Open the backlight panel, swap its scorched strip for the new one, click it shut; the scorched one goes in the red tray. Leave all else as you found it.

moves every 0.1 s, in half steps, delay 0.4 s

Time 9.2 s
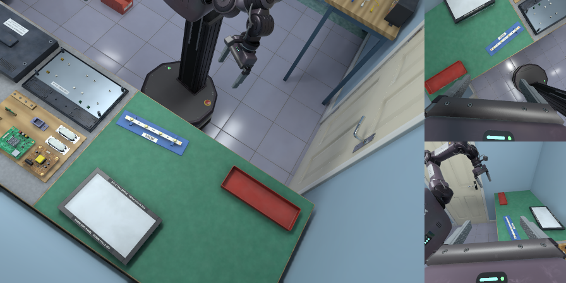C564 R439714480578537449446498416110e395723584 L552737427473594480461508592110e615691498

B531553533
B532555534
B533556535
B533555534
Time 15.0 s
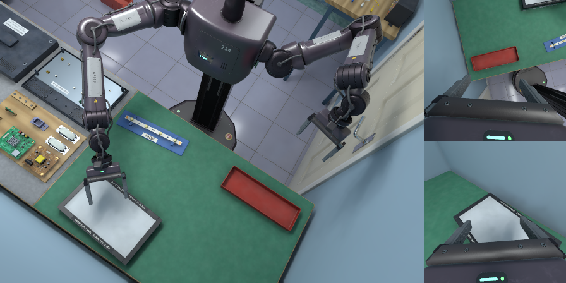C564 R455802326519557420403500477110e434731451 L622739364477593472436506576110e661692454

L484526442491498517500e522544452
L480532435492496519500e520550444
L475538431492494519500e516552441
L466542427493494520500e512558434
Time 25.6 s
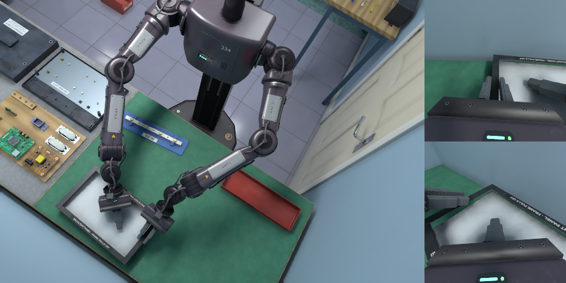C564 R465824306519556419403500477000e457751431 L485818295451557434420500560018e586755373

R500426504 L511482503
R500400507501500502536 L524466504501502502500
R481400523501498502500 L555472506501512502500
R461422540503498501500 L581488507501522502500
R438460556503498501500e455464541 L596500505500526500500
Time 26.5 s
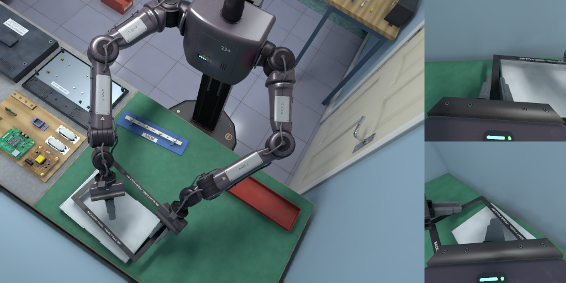C564 R458801312519558421403500476000e444735438 L499814295444557440427500568018e600752371

R417506571503498501500 L603500508500526500500
R418506570503498501500 L594502509500528500500
R418508570503496501500 L581508507501526502500
R423522565 L560526503501516502500
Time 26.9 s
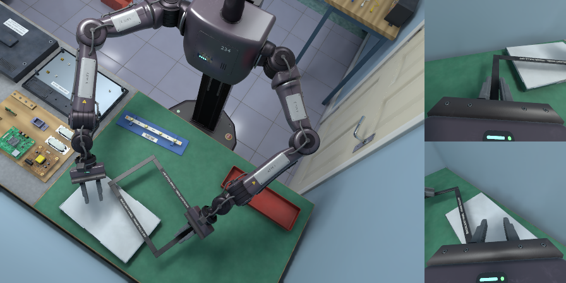C564 R440802327521560422403500474036e434731451 L521814296433557453442500582018e621748374

R432536557 L539546502
R455546538 L520554502e481518492
R481544519 L505550501e476518491
R497528507 L501536502e480518493
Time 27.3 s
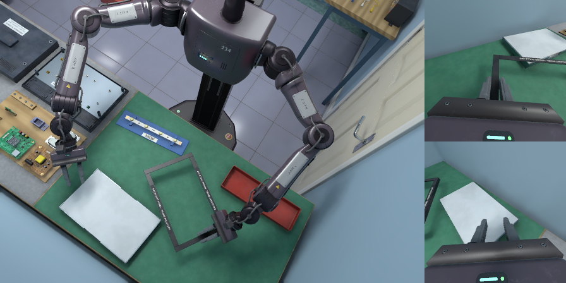C564 R420805344522561424404500472036e426731465 L542817297424556467460499592018e634746379

L502522503499500498522e486514497
L502506503
L500502504502500499500
hold
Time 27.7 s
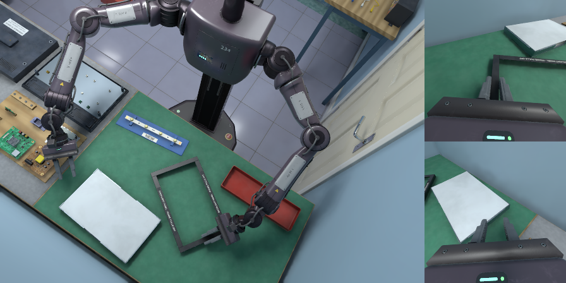C564 R414814349522561424404500472036e426736467 L544828297424556468460499592018e632750379

hold
hold
hold
hold
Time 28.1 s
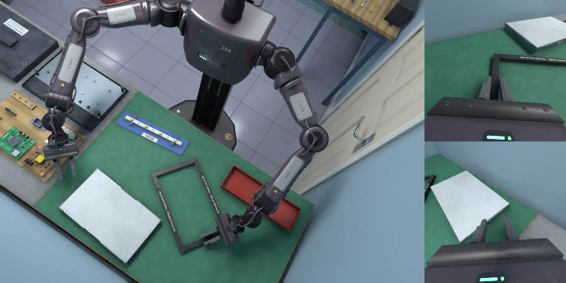C564 R414814349522561424404500472036e426736467 L544829298424557467460500592023e632750379

hold
hold
hold
R500498500
L502496503
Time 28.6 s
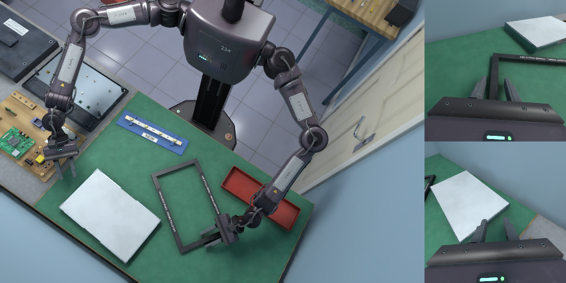C564 R414814349522561424404500472036e426736467 L544829298425557468460500592040e631750379

hold
L501498502
hold
R496496512 L501488502
R488492526 L502466503
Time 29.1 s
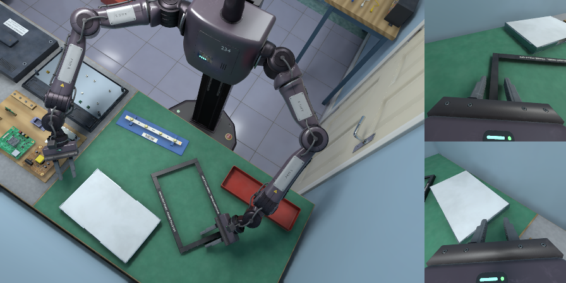C564 R414814348522561424404500472036e426736467 L544829298425557468460500592040e632750379

R476486545 L500440504504498502540
R464480564500498500500 L499418505516492507540
R456476578 L486416511522490510540
R453474582 L470432520526488512540
R454476579 L453460531528488511540
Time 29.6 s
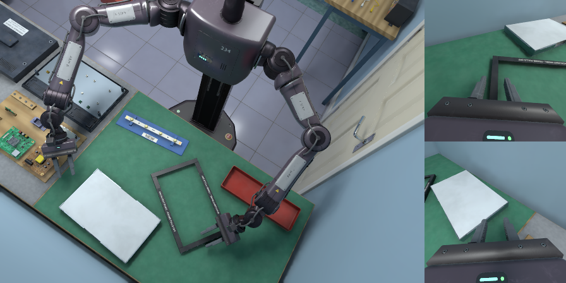C564 R412813352522561424404500472036e425735469 L544824298424557468460499592040e633749379

R456478575e494502555 L438480540529488513540
R462480565 L427492546530486515530
R473486551 L424496548530486515500
R485488533 L420494550530486515500
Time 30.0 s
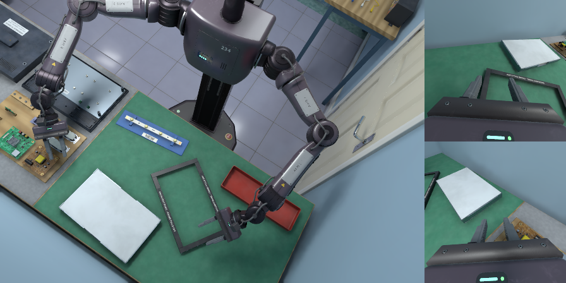C564 R402808368522561424404500472036e422732482 L540809301423556471453480586067e637743380

L419494551530486515500
L420496550529486513500
L420494550529488513500e460518487
L422494549530488515500e458518488
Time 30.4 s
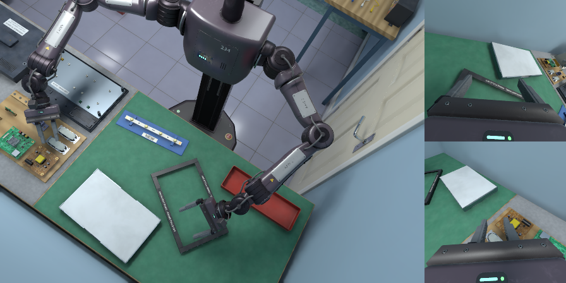C564 R394805381523561424404500472036e421732494 L523807310419554476448457574104e633746379

L420494550530486515500
L421494552530486515500
L420492550528486516500
L422494549529486513500
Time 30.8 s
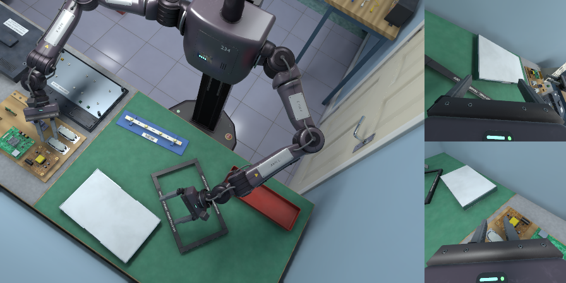C564 R394805382523561424404500471036e422731495 L503806322416550480448434553104e624751376

L422494549529486513500
L422492549530486515500
L422494549530486515500
L422492549530486515500
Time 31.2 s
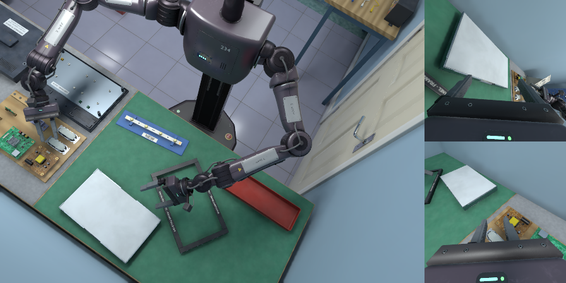C564 R394805382523561424404500471036e422731495 L487805332413546481450420534104e617756375

L422494549530486515500e433528510
L424494548529486513500
L426492547527486514500
L434494542524488513500
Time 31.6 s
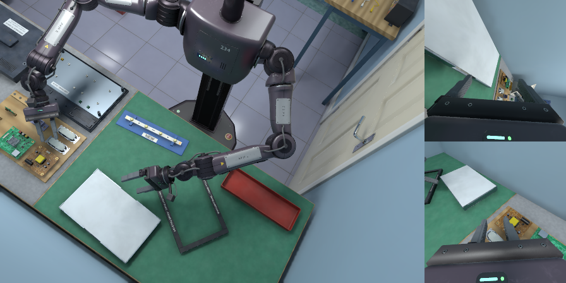C564 R394805382523561424404500471036e422731495 L469804343411541482457410509104e605763375

L451494532520492509500
L472496519512494504500
hold
hold
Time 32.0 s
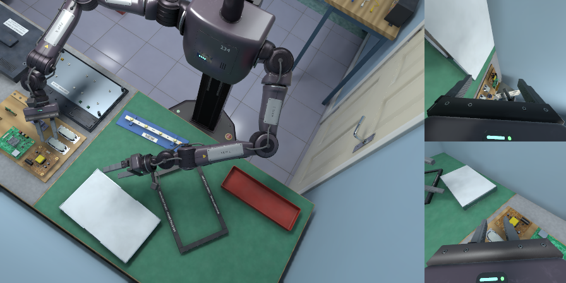C564 R394805382523561424404500471036e422731495 L449803354408535481468407482104e589771380

hold
hold
hold
hold
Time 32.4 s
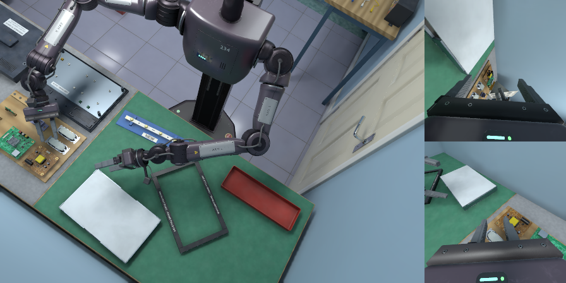C564 R394805382523561424404500471036e422731495 L445802356408535480470408476104e585773381

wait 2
B500498505
B500494518
B499488536
B499482551
B499479558
